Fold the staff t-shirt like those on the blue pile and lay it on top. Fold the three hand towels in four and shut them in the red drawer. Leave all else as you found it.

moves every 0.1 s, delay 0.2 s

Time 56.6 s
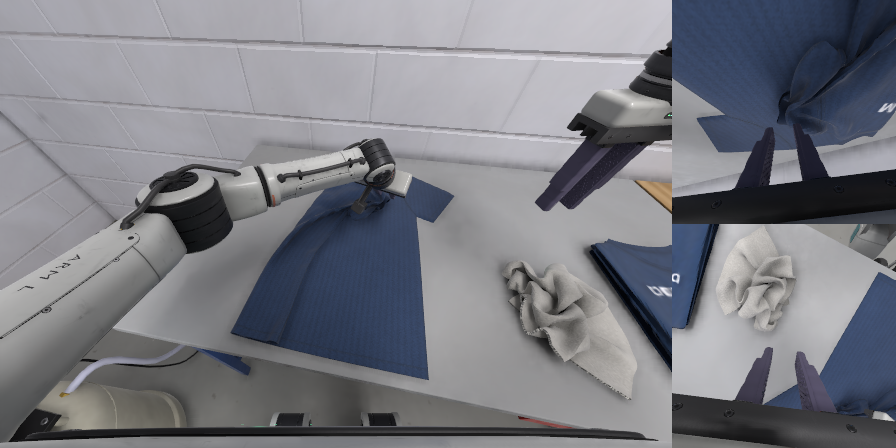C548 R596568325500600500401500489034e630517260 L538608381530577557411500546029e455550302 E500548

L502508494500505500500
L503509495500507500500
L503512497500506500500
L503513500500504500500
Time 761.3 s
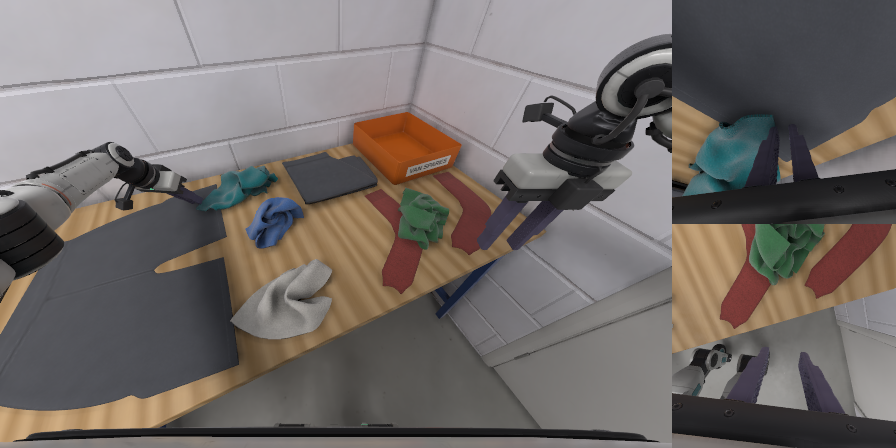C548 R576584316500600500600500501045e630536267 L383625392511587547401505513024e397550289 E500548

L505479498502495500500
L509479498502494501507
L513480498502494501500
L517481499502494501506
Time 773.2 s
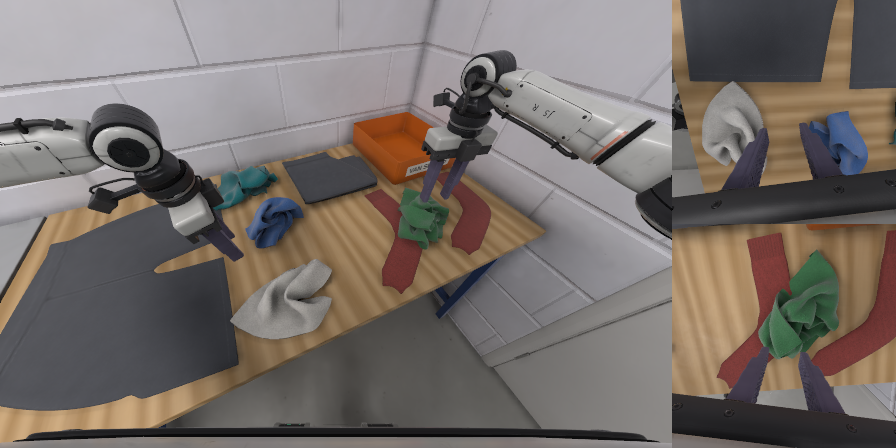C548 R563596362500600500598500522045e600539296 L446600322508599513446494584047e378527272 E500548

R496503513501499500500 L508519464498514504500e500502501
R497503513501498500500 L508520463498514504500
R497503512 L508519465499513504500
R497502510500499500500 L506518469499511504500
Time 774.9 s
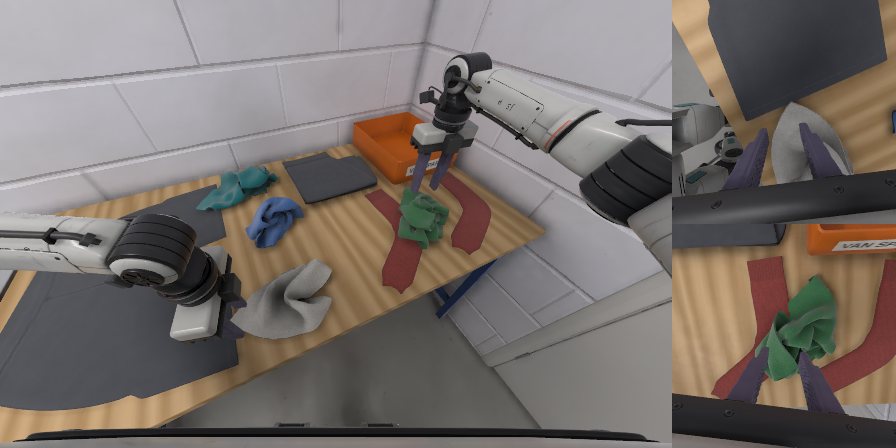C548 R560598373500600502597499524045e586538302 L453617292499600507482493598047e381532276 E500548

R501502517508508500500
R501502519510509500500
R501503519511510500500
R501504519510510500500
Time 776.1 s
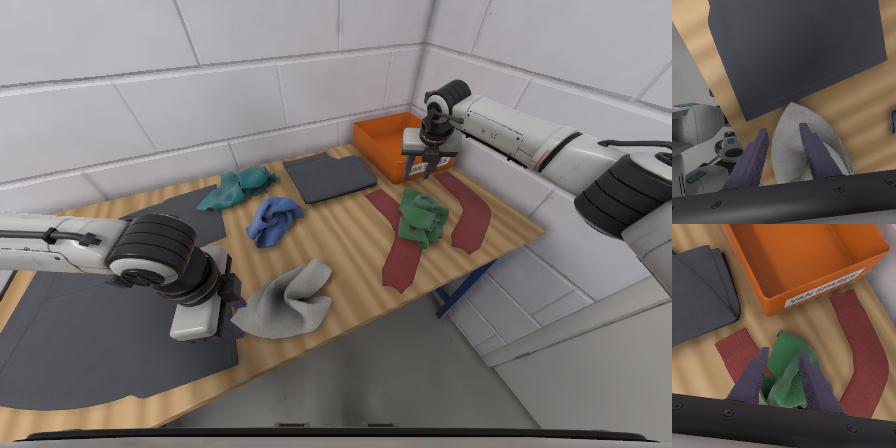C548 R561603396511590541599495484045e588543301 L452617292499600507482493598047e381532276 E500548

R501517515510507496500
R501515512508505497500
R501512509506504498500
R500508507505503498500
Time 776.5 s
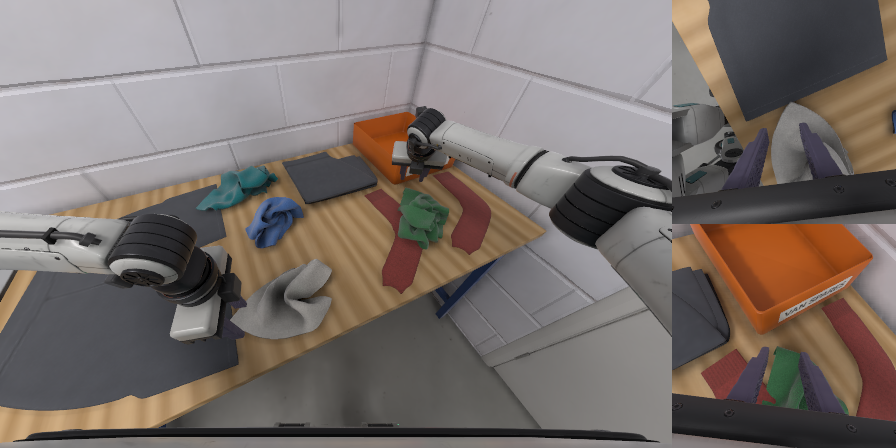C548 R562611404522582554595493471045e583548302 L453617292499600507482493598047e381532276 E500548

R500504503
hold
hold
hold
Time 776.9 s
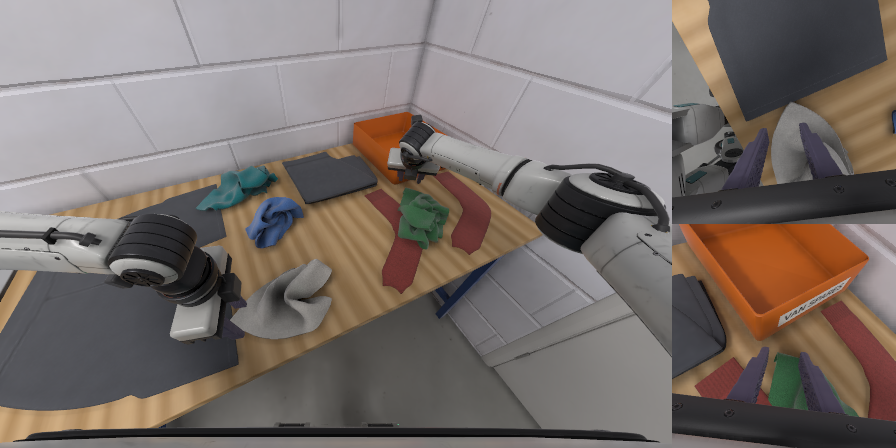C548 R562614406525579556594493468045e581550302 L453617292499600507482493598047e381532276 E500548

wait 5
R501503500
R501506500
R501509501
R500511501
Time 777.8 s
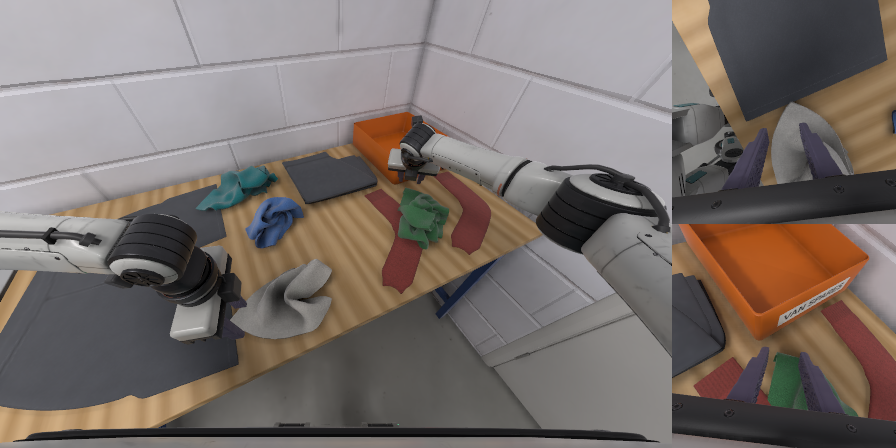C548 R562615406525579556595493468045e581550302 L453617292499600507482493598047e381532276 E500548

R500514501
R501515501
R502516501
R501515502
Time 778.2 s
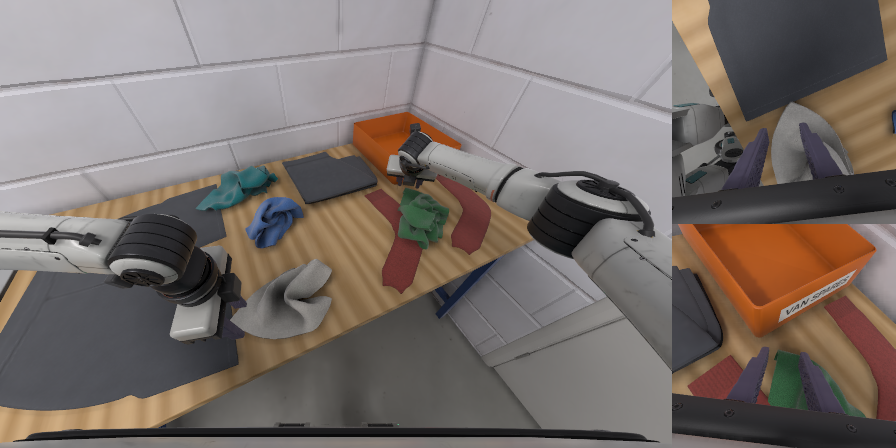C548 R562620406525579556595493468045e579552302 L453617292499600507482493598047e381532276 E500548

R500514502
R501511501
R501508501
R500506501
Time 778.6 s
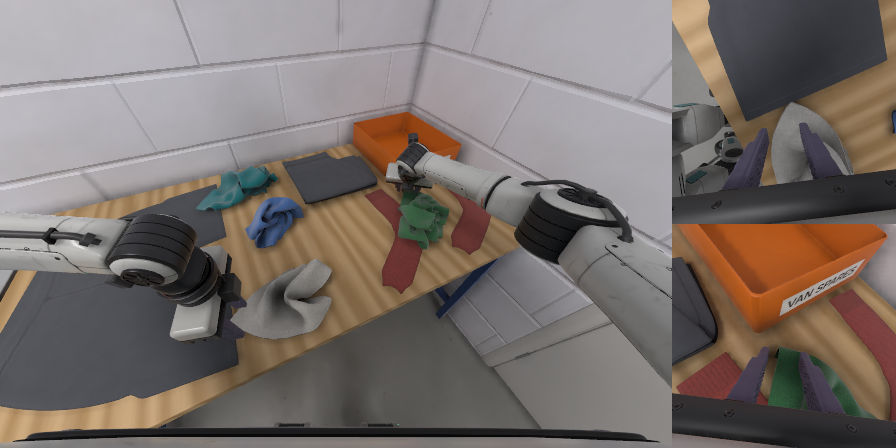C548 R563627407525579556594493468045e576556302 L453617292499600507482493598047e381532276 E500548

hold
hold
hold
R501501500
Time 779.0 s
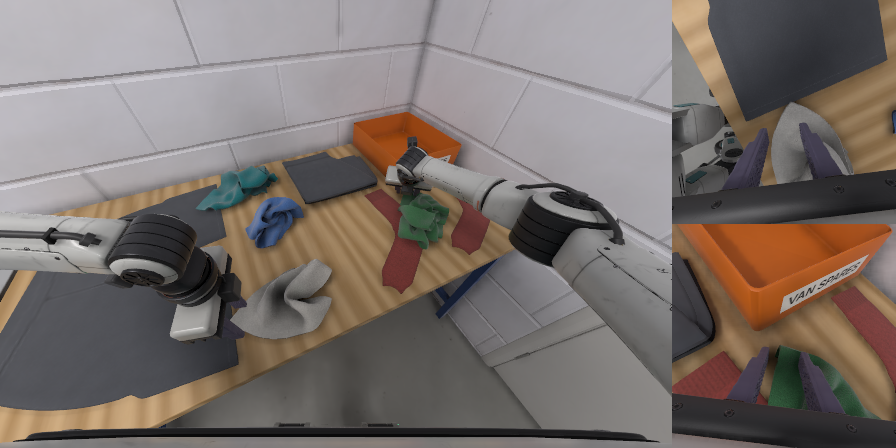C548 R563628407525579556595493468045e575557302 L453617292499600507482493598047e381532276 E500548

R501502501
R501503501
R501503502
R500503502
R500503502
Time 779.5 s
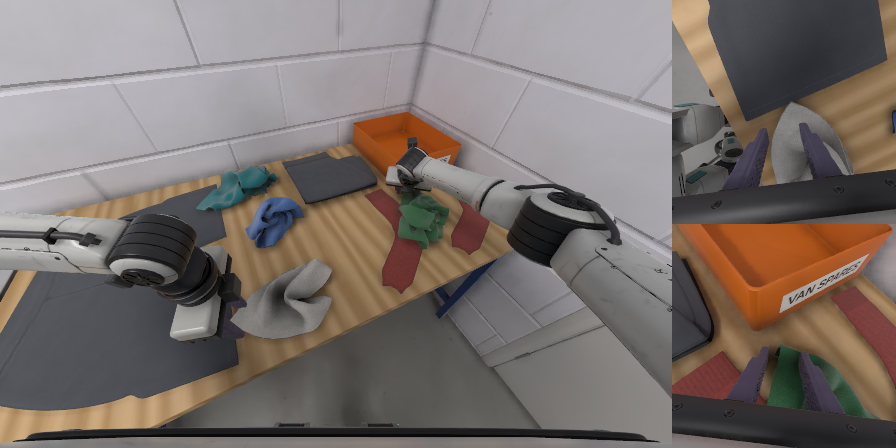C548 R563629408525579556595493468045e574557302 L453617292499600507482493598047e381532276 E500548

R500503501
hold
R501503500500500500494
R502503500
R504503499500500501487
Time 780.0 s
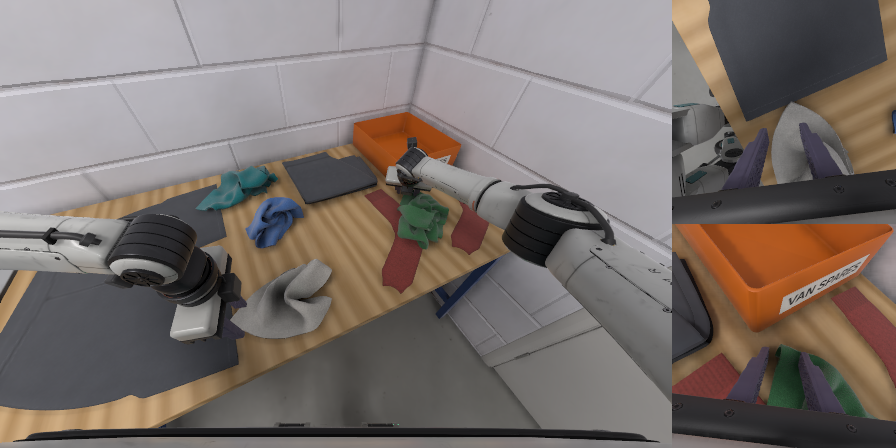C548 R563629408525579556594493468045e573557302 L453617292499600507482493598047e381532276 E500548

R504503499
R503503499500500501490
R505504498500500500490
R504504499499500500496
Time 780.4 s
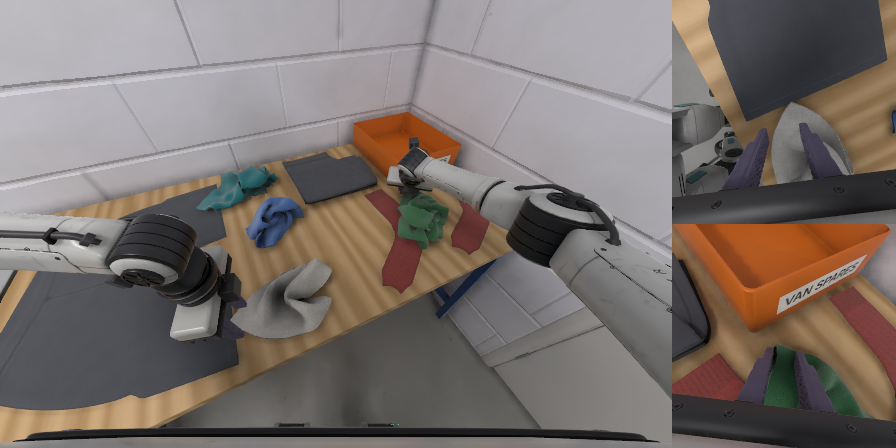C548 R564629408525578557594493468032e574557302 L453617292499600507482493598047e381532276 E500548

R505504498
R505505499500500500492
R506504498
R504504498499500501496
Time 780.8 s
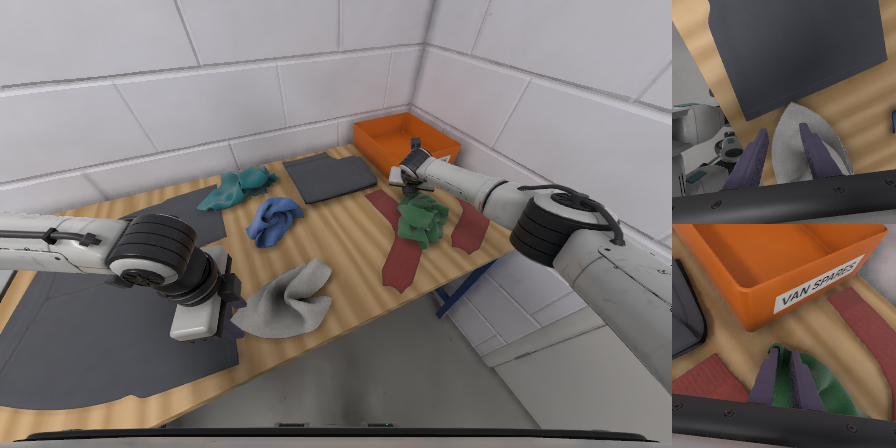C548 R566629408526578557594493468011e576557302 L453617292499600507482493598047e381532276 E500548

R505505498
R505505498
hold
R504505498
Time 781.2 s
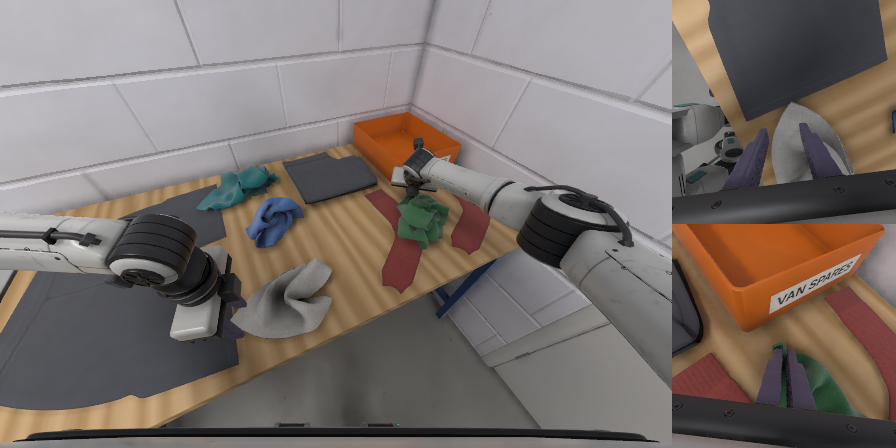C548 R567629407525578557595493468007e578557302 L453617292499600507482493598047e381532276 E500548

R503505499
R503505499
hold
hold
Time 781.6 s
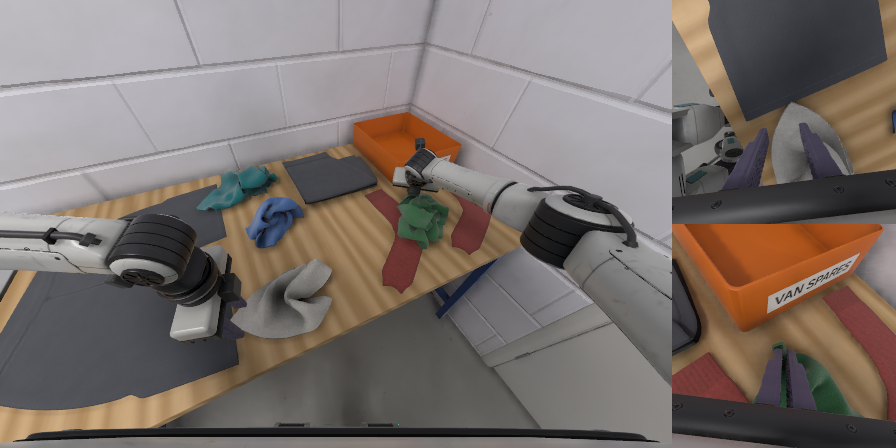C548 R568629407525578557595493468007e579557301 L453617292499600507482493598047e381532276 E500548

hold
R502502498 L499499502
R502497497 L498497503500501500500
R501492497 L497496504
R500486496500499500500 L496495504501501500497
R499481496 L495493505501501500497
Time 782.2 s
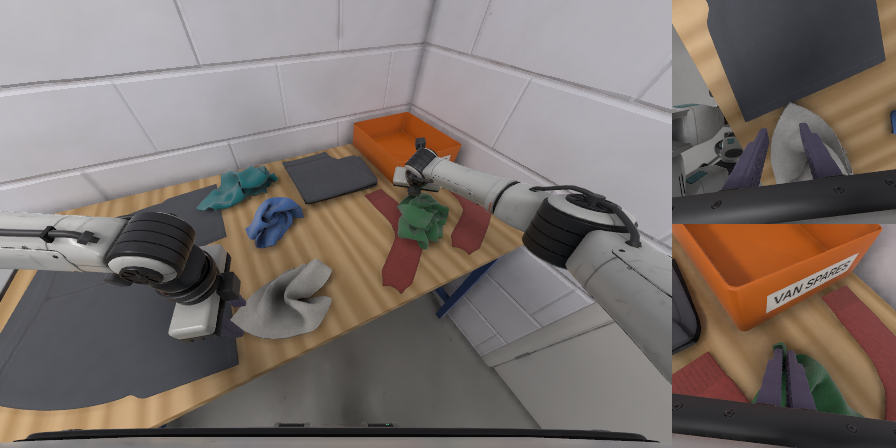C548 R568628406525579557595493468005e581556301 L452616292499600507483493598047e380532275 E500548

R500479495500499501500 L495492506
R499479495 L495493506501501501500
R499481495500499501500 L495493506
R499487498500499500500
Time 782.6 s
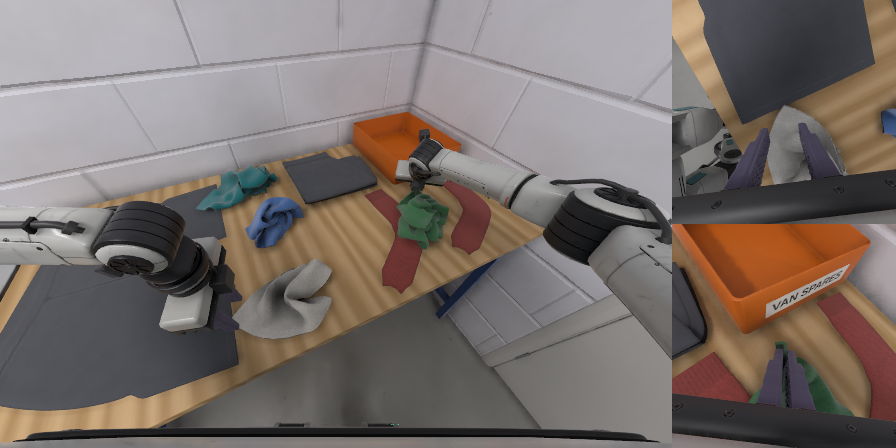C548 R568621405523579557595494469005e586553300 L450613294499600508484492598044e379531273 E500548

L499499501
hold
hold
hold
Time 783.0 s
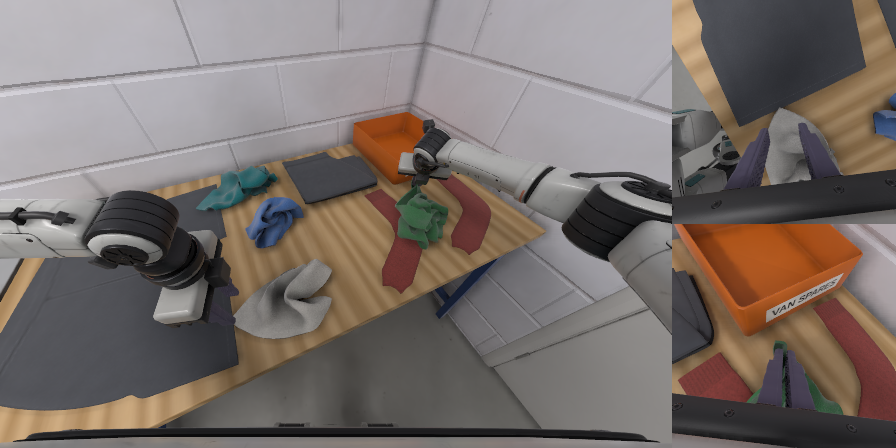C548 R568615403523579557595494470005e589551300 L449611296498600509485491598044e378530272 E500548

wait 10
R500503500
R501506500
R501509501
R500511502500501500500
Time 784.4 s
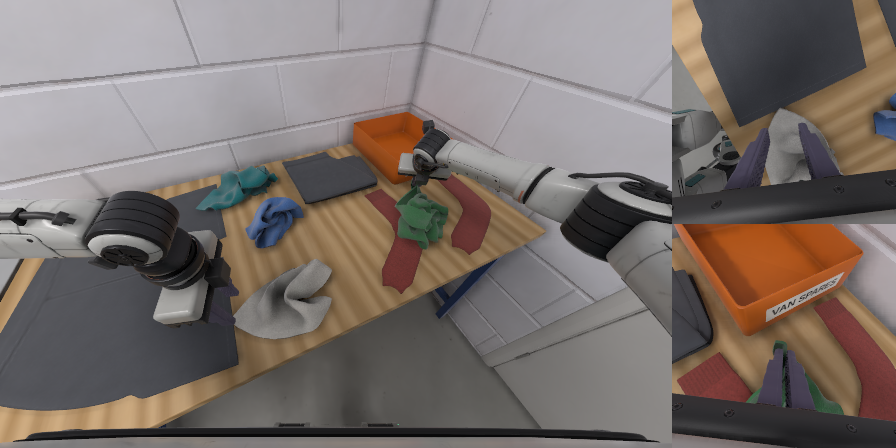C548 R568616403523579557595494470005e589551300 L449611296498600509485491598044e378530272 E500548

R500513502
R501514502500501499500
R502515502
R501516502499501500500
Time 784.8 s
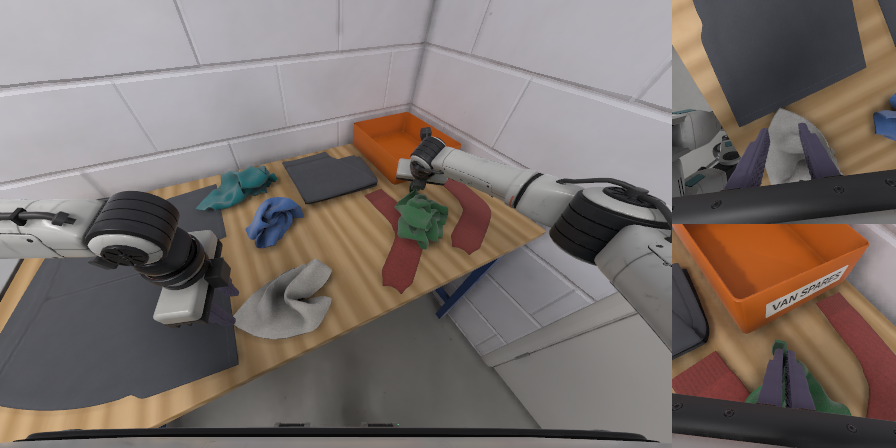C548 R568621404524579557595494469005e586553300 L449611296498600509485491598044e378530272 E500548

R500514502500501500500
R500511502500501499500
R501509501
R500508501
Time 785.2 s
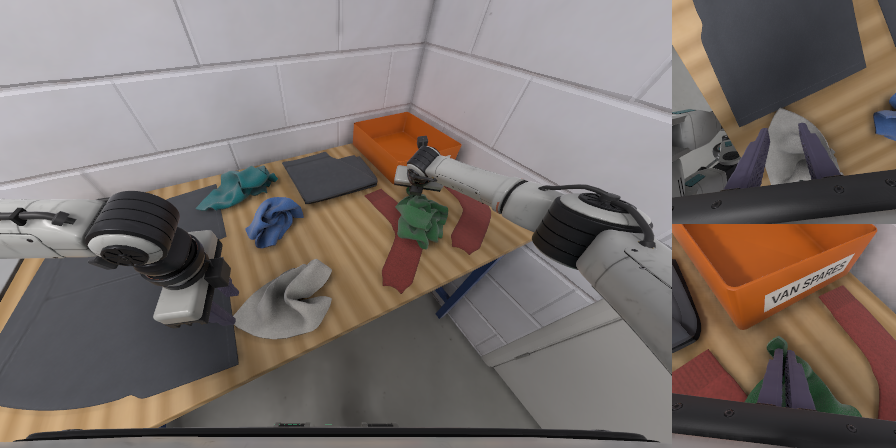C548 R568627405525579556594493468005e582556301 L449611296498600509485491598044e378530272 E500548

hold
hold
R500501501500500500500
hold
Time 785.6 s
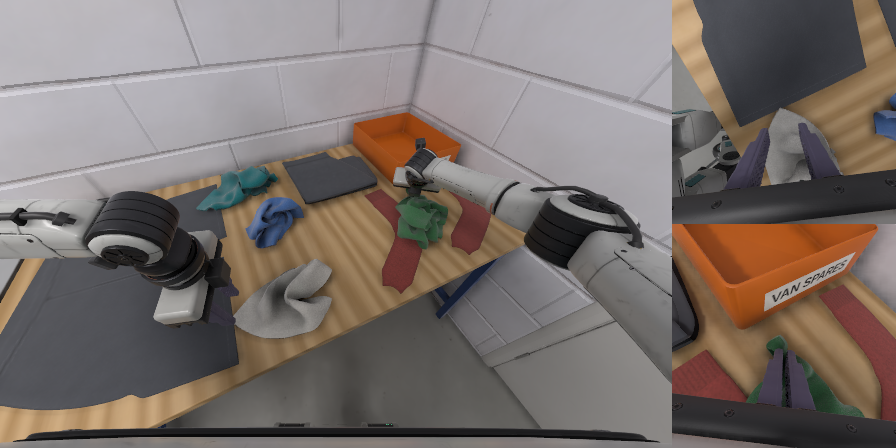C548 R569628406526578556594492467005e580557301 L449611296498600509485491598044e378530272 E500548

hold
hold
hold
R500501500
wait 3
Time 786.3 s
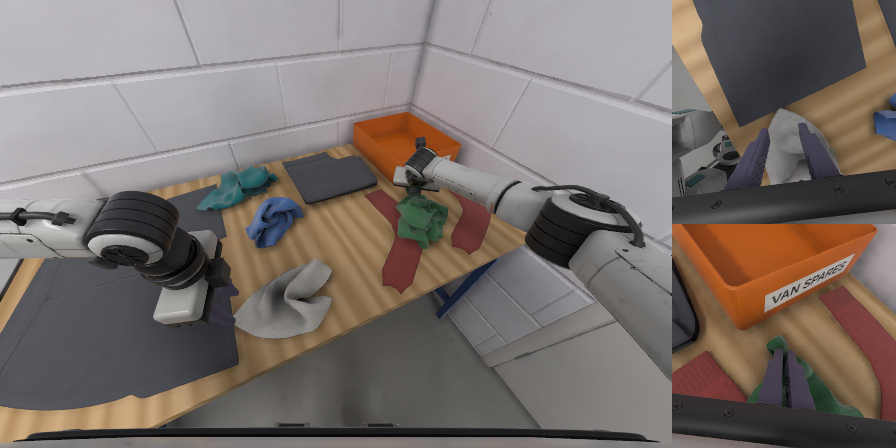C548 R569628406526578556594492467005e580557301 L449611296498600509485491598044e378530272 E500548

R500501500500500500507
hold
hold
hold
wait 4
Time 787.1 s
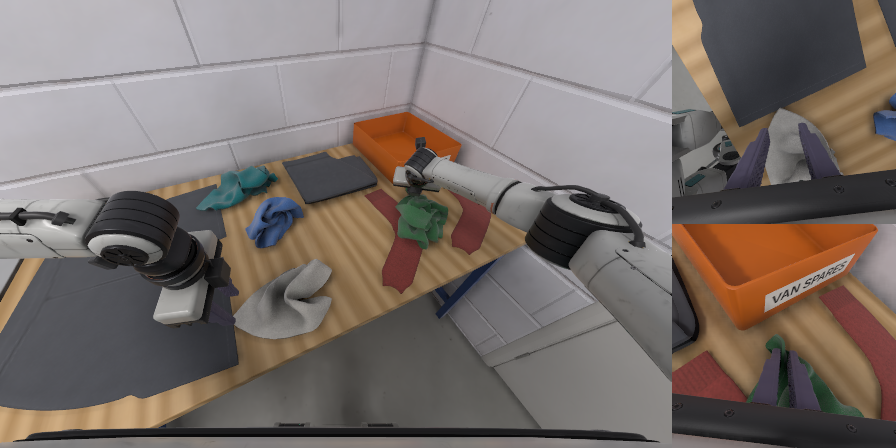C548 R568628406526578556594492467012e580557301 L449611296498600509485491598044e378530272 E500548

R500500500500500500494
R500500500500500500494
R501500500500500500494
hold
R500501501
hold
R500501500500500500490
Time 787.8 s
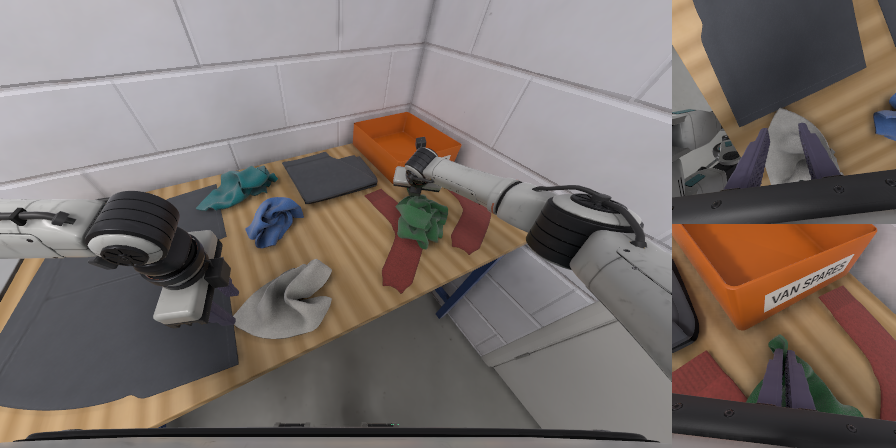C548 R569628406526578557594492467005e581557301 L449611296498600509485491598044e378530272 E500548

hold
hold
hold
hold
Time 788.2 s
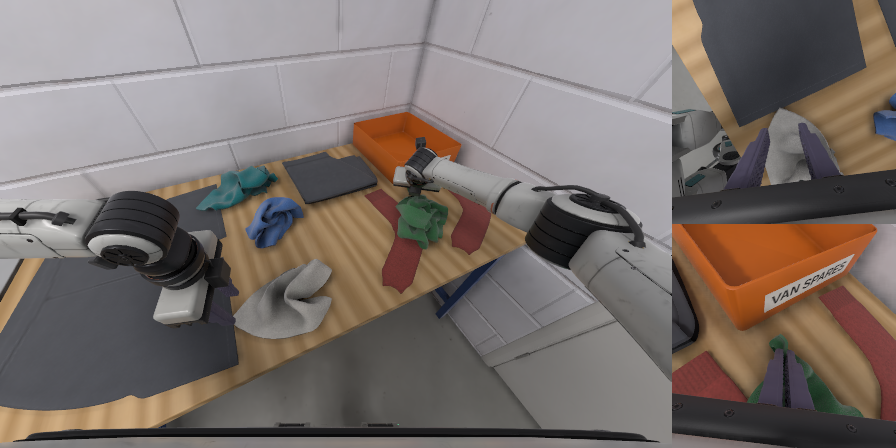C548 R569628406526578557594492467004e580557301 L449611296498600509485491598044e378530272 E500548

hold
R500498499 L499499501
R500495497499499501500 L498497503500501500500
R499487496 L497495504
R499478496500498501500 L496494504501501500500
R498471496501497501500 L495493505
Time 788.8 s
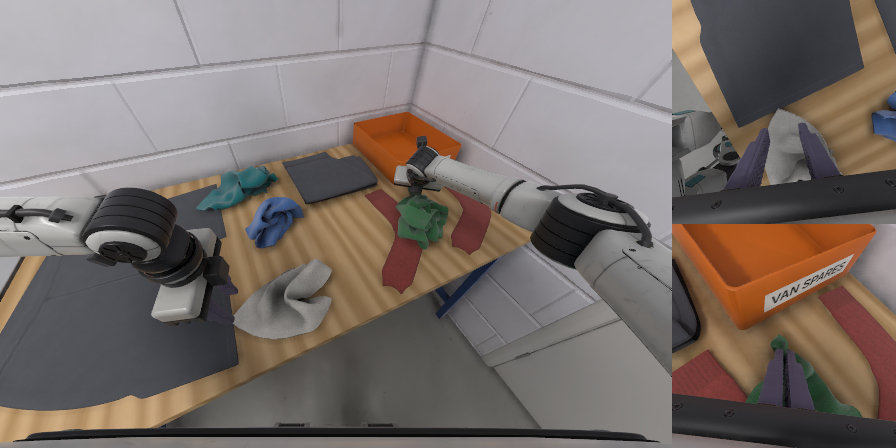C548 R569626405525579556594493468004e582556301 L448611297498600509486491599044e378530271 E500548

R498469494500497501500 L494492506501501500500
R497469492501497501500 L494492507
R498469489502496501500 L495493506500501500500
R499470487502495501500 L495493506
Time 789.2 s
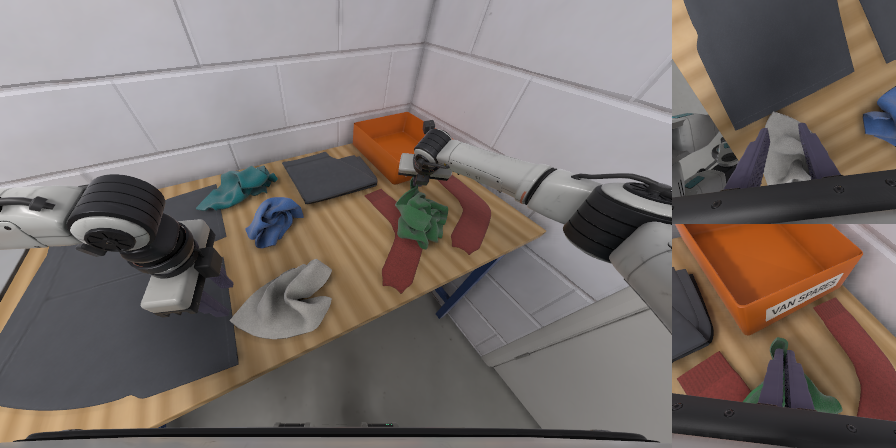C548 R567612402521578558596495472004e592550299 L446607299499600510487490599044e376529268 E500548

R498471485501495501500 L495493506501501500500
R497471484501495501500 L495493506
R498471483502495501500 L495493506501501500500
R498472483502496502500 L495493506
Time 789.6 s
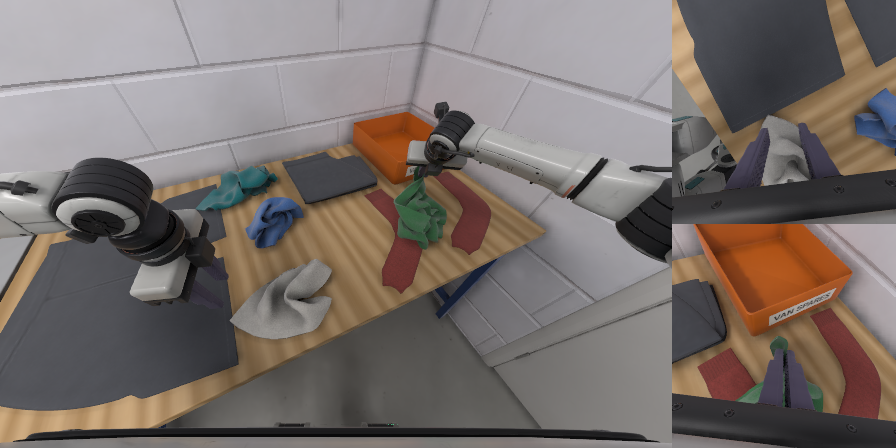C548 R567600396517577562598496478004e600546295 L444604302499599511488489599044e375528267 E500548

R498472484501496502500 L495493505501501501500
R498471486501495501500 L495494505
R497469489502495500500 L495493506500502500500
R497469491503495500500 L495492507
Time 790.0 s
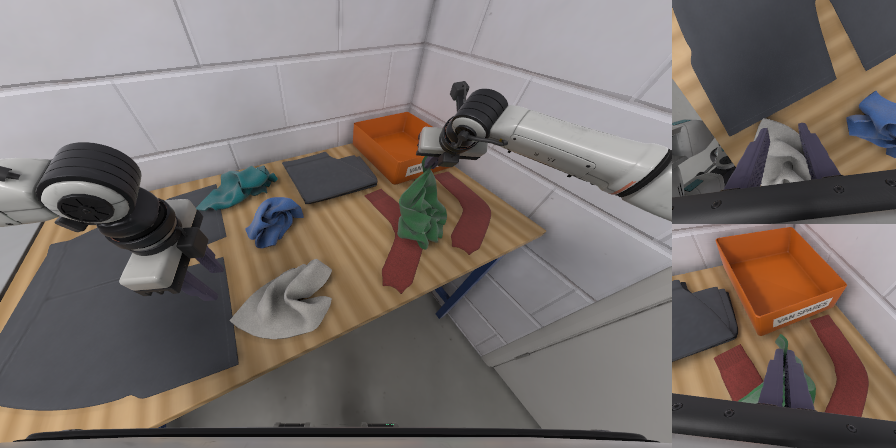C548 R566588389511575565599499485004e609542290 L441601304499599512490488599044e374527265 E500548

R496468492504495500500e511487492 L495492507501501500500
R497468493504495500500 L494492506
R497466494504495500500 L494492506501501500500
R496466494504495500500 L494492507
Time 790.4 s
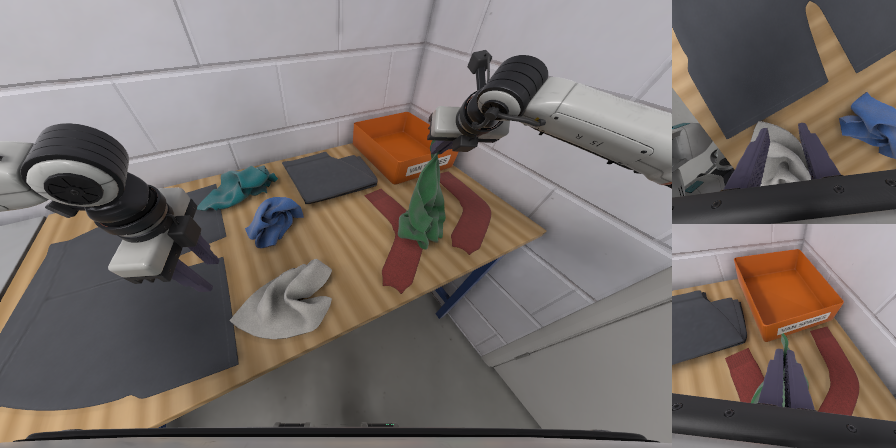C548 R565573385506572570600499492004e614537286 L439598307499599512492488599044e373527263 E500548

R496466494504495500500 L494492507501501500500
R496467494504494500500 L494492507
R495466495504494500500 L494492506501501501500
R495467495504495500500 L495493506501501501500
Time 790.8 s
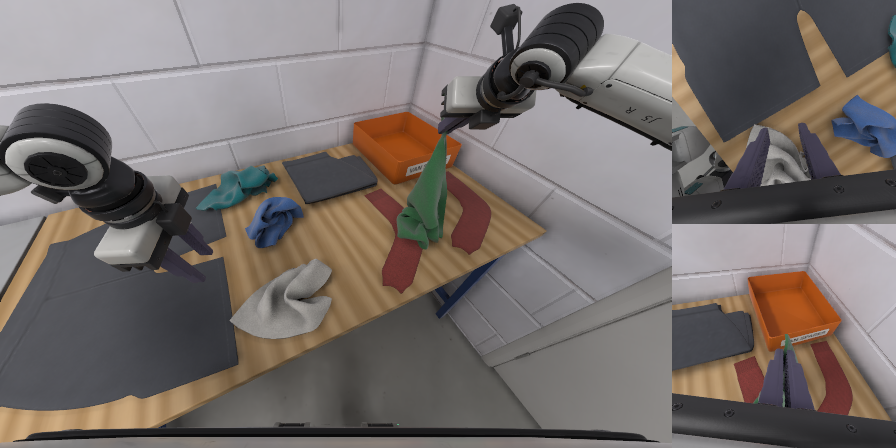C548 R563557382499566575600500501004e617531283 L436594310500599514493486599044e372526261 E500548

R495467495504495500500 L495493507501502500500
R494469495503495500500 L495493506
R492469495503495501500e501488497 L495493505
R490470495503495501500 L495493506
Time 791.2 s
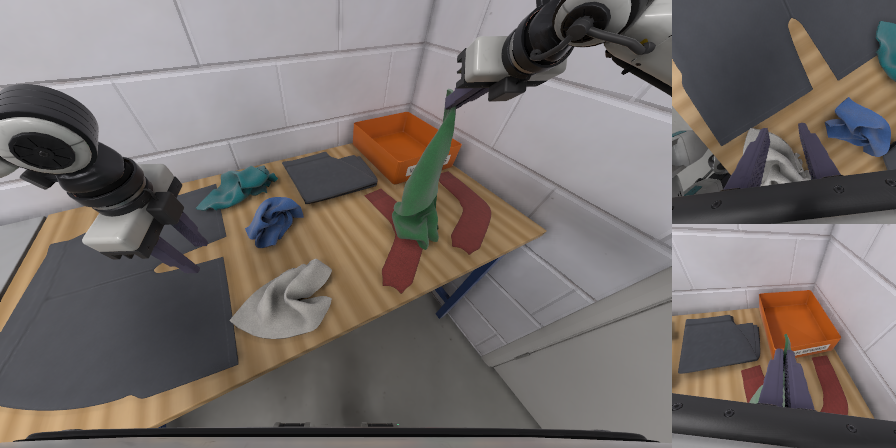C548 R561544380494563578600499508004e618529282 L434591313499599515496485599044e372526261 E500548

R489469495503494501500 L495494506501501500500
R487470495503494500500 L496494505
R485470495503495500500 L496493505501501500500
R484470494503495501500 L495494505
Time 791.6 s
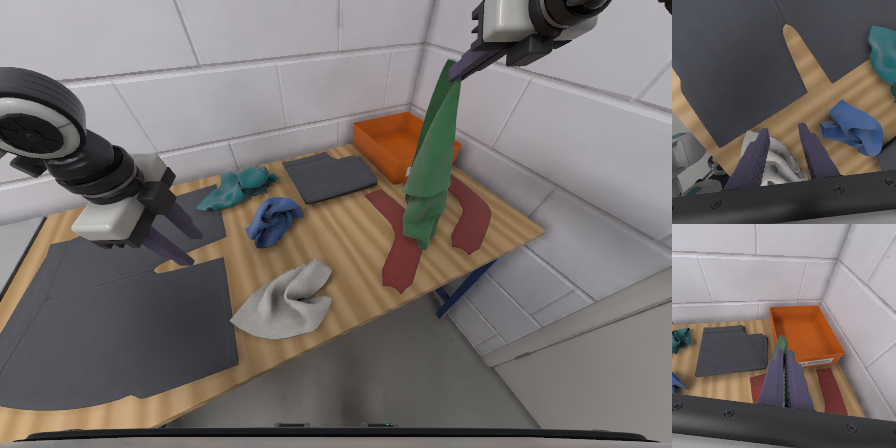C548 R557530377487559580599500516004e618524281 L432588315500599515496485599044e372525260 E500548

R482471494503495501500 L495494505500501500500
R481471495503495501500 L496494505
R480471495502495501500 L496495505501501501500
R479472495502494501500 L496495505
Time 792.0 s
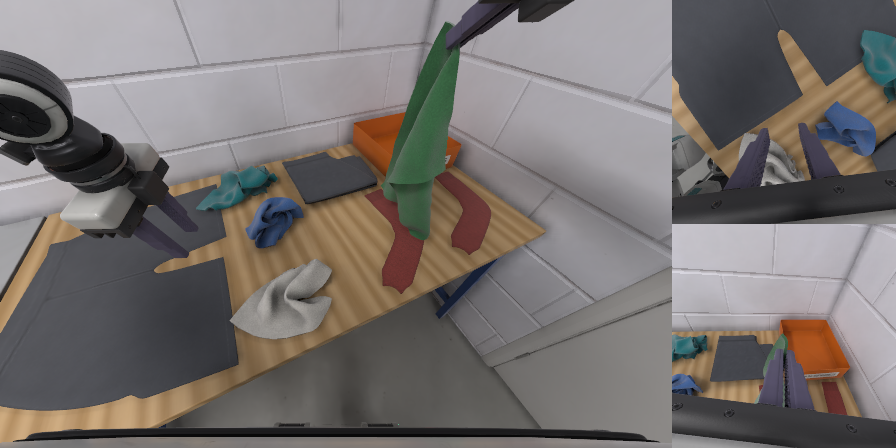C548 R549518375481555581597500523004e615520283 L430585317500599516498484599044e372525259 E500548

R478472495503495500500 L496494504501501500500
R480476495503495500500 L497495503
R482480496503496501500 L497497503
R487485498502497501500 L498497503
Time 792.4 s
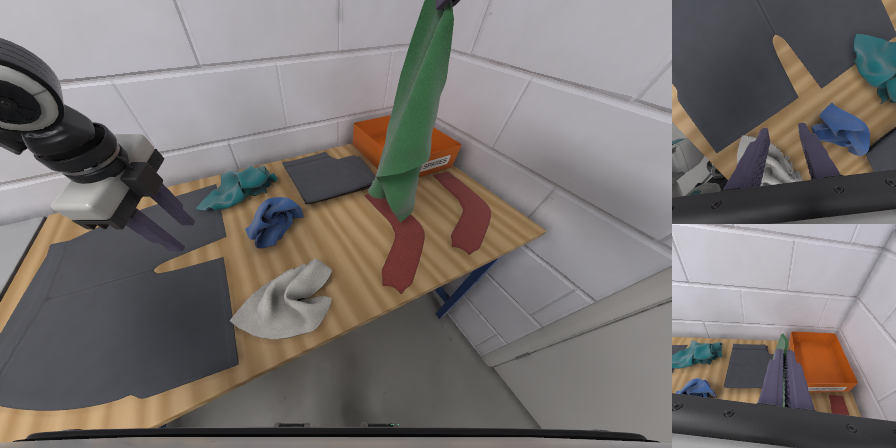C548 R540505372474553581595500530004e610514285 L428583319500599517499483599044e372525259 E500548

R491489499501498500500 L499498502500501500500
R495494499
L500500500
hold
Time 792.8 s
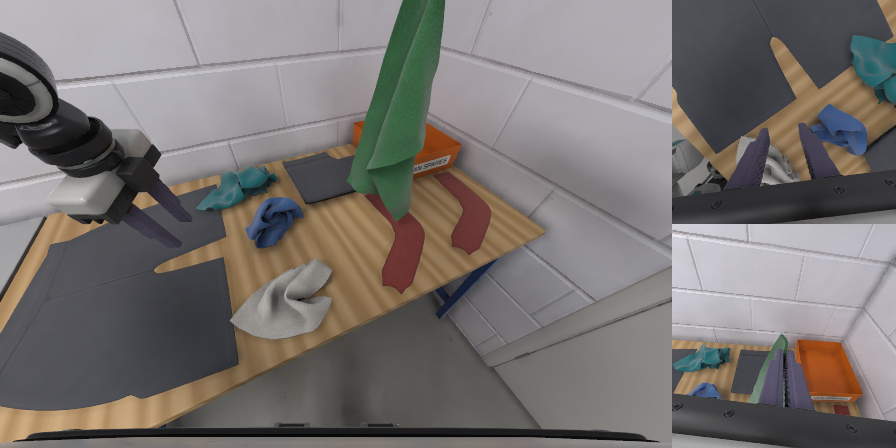C548 R534499371471551581594500534004e606511287 L427582320500599517500483599044e372524259 E500548

hold
hold
hold
hold
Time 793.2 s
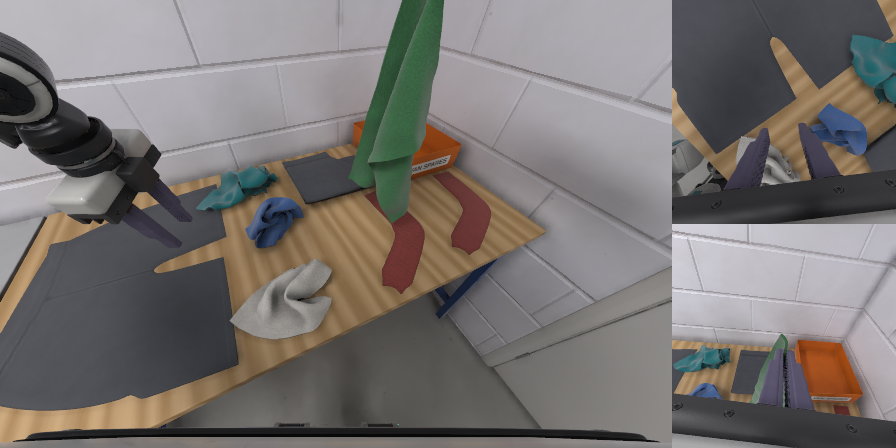C548 R535499371471551581594500534004e606511287 L427582320500599517500483599044e372524259 E500548

hold
hold
hold
hold
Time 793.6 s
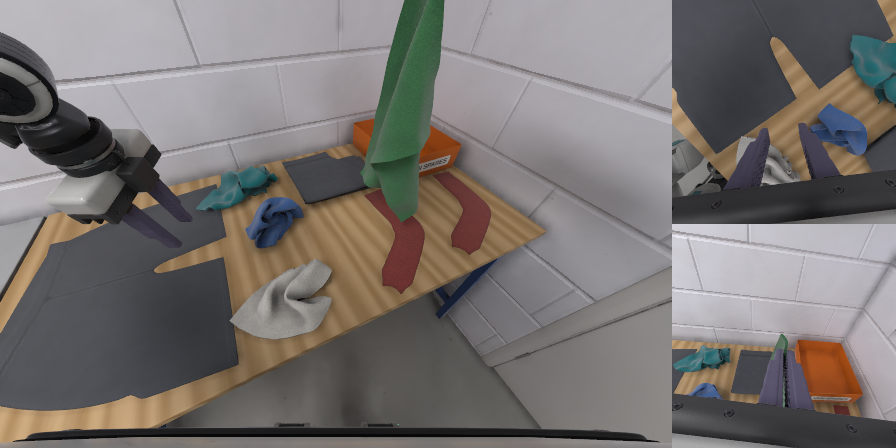C548 R535499371471551581594500534004e606511287 L427582320500599517500483599044e372524259 E500548

hold
hold
hold
hold
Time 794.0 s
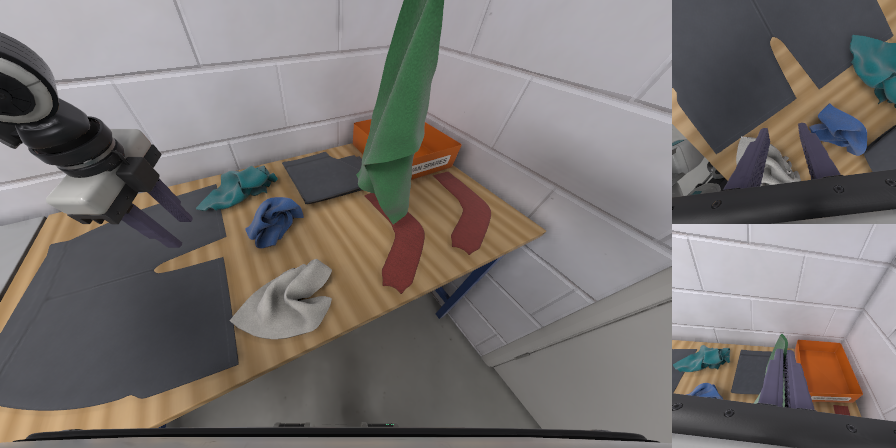C548 R535499371471551581594500534004e606511287 L427582320500599517500483599044e372524259 E500548

hold
hold
hold
hold
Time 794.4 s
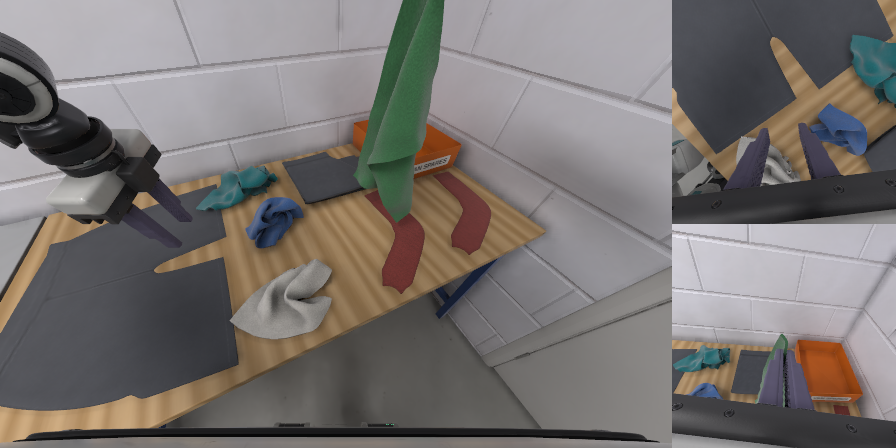C548 R535499371471551581594500534004e606511287 L427582320500599517500483599044e372524259 E500548

hold
hold
hold
hold
